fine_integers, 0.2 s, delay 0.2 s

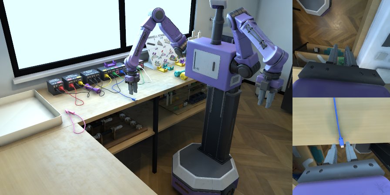R 435 -338 62, 0 5 -100, -99 -16 0, 30. L 330 486 276, 0 0 -100, 0 100 0, 24. Base. Camera 1365 920 801, -57 -69 -45, -77 64 0
43492,-33813,6204,-23652,20125,557,2974,32951,48628,27644,-36,-31382,48,2374,0,0,0

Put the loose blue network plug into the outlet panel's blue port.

43491,-33706,2957,-23646,20136,563,2974,32984,48617,27635,-36,-31380,42,2374,1,0,0
